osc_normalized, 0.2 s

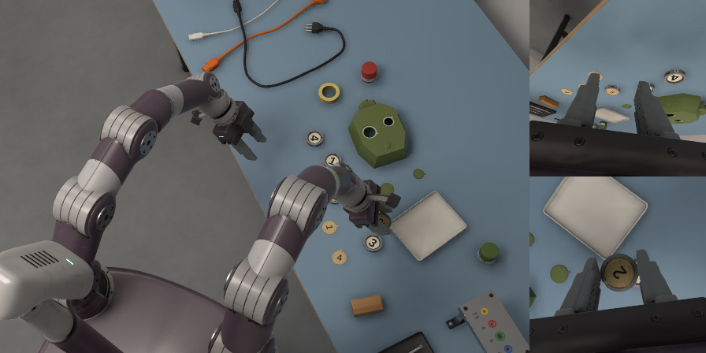R 497 -326 97, 13 -47 -87, -96 -26 0, 44. L 552 24 121, -3 -50 -86, 100 -3 -2, 43. Camera -132 -439 1692, 36 24 -90, 40 -91 -8

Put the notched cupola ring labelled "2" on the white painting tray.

[0.113, -0.284, -0.044, 0.000, 0.000, 0.000, 0.18, -0.001, -0.002, 0.000, 0.000, 0.000, 0.000, 0.08]
